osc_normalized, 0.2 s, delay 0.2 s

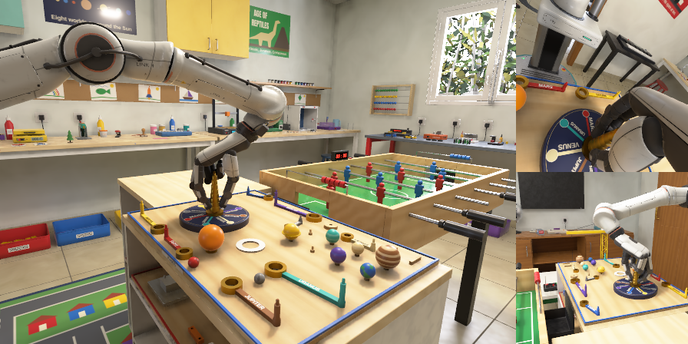R 662 52 844, 0 1 -100, -83 56 1, 17, tips 21 48 176, 35 85 178, 9 87 178, -15 61 79, -31 59 72. Base. Camera 292 -677 1101, 56 80 -21, 82 -57 2

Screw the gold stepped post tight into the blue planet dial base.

[0.000, 0.000, 0.000, 0.004, 0.002, 0.257, 0.75, -0.021, -0.102, 0.032, 0.012, 0.057, 0.019, 0.002, 0.059, 0.022, 0.000, 0.000, 0.000, 0.000, 0.000, 0.000, 0.000, 0.000, 0.000]
